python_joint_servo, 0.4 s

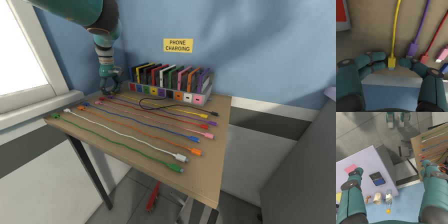R joints 117 52 -54 97 120 -115 -8, 361 -92 447, 0 0 -100, 0 100 0, 126, tips 0 -75 146, 12 74 147, -12 74 147. L joints 76 42 120 47 -87 -76 -50, 379 697 6, -6 4 -100, -90 -43 3, 25, tips 0 22 129, 12 -20 131, -12 -21 131. Torso joints 478. Base. Head 46 31. Camera 171 65 254, 60 62 -52, 72 -70 0
right.servo_j([2.045, 0.907, -0.939, 1.691, 2.098, -2.010, -0.135])
right.gripper.move(0.126)
right.move_thumb(0.000, -0.075, 0.146)
right.move_index(0.012, 0.074, 0.147)
right.move_middle(-0.012, 0.074, 0.147)
left.servo_j([1.326, 0.727, 2.099, 0.813, -1.514, -1.328, -0.866])
left.gripper.move(0.025)
left.move_thumb(0.000, 0.022, 0.129)
left.move_index(0.012, -0.020, 0.131)
left.move_middle(-0.012, -0.021, 0.131)
torso.move(0.478)
base.move(0.000, 0.000, 0.000)
head.move(0.802, 0.542)

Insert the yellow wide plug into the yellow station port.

right.servo_j([2.045, 0.907, -0.939, 1.690, 2.098, -2.010, -0.135])
left.servo_j([1.308, 0.729, 2.105, 0.793, -1.504, -1.318, -0.858])
left.move_index(0.012, -0.020, 0.130)
head.move(0.799, 0.541)
